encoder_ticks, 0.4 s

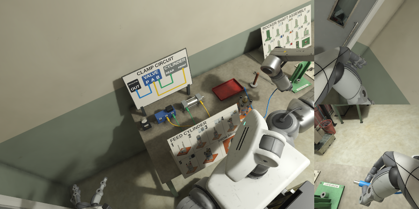R joints 80 113 -108 111 -99 90 46, 276 -656 1003, 14 -65 -74, -90 23 -37, 0, tips 18 39 121, 19 62 122, 7 49 68, -11 47 60. L joints -29 53 70 141 -120 69 -76, 390 494 1232, 89 -32 -32, -34 -94 0, 104, tips 9 10 133, 25 -112 135, 6 -113 135, -11 -113 131. Torso joints 754. Base. Camera 23 256 1990, 54 -20 -82, -57 -81 -17
2959,3339,821,3310,917,3075,2569,0,18,39,121,19,62,122,7,49,68,-11,47,60,1724,2653,2839,3653,686,2837,1188,104,9,10,133,25,-112,135,6,-113,135,-11,-113,131,754,0,0,2048

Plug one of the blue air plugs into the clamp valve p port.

3023,3370,935,3367,882,3115,2555,0,20,59,112,23,43,111,7,49,68,-11,47,60,1724,2653,2839,3652,687,2837,1187,104,9,10,133,25,-112,135,6,-113,135,-11,-113,131,754,0,0,2048
